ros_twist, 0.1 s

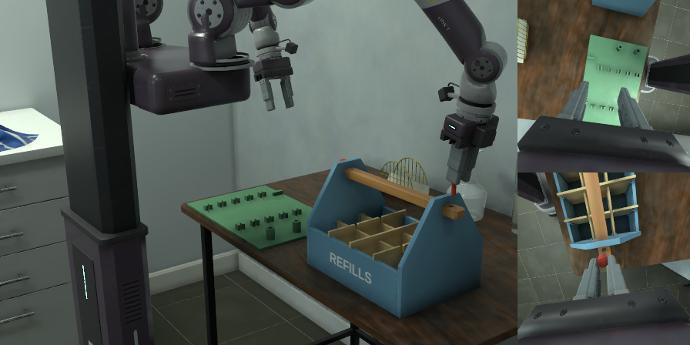R 352 -555 282, 1 21 -98, 100 -5 -1, 16. L 419 102 305, -3 -35 -94, -100 5 2, 50. Base. Camera -675 -1377 701, 54 79 -30, 82 -57 -3

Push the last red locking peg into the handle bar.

right_twist: {linear: {x: 0.000, y: 0.000, z: 0.000}, angular: {x: 0.00, y: 0.00, z: 0.00}}
right_gripper: {position: 0.000}
left_twist: {linear: {x: 0.002, y: 0.003, z: -0.001}, angular: {x: 0.00, y: 0.00, z: 0.00}}
left_gripper: {position: 0.050}
cmd_vel: {linear: {x: 0.000, y: 0.000}, angular: {z: 0.00}}
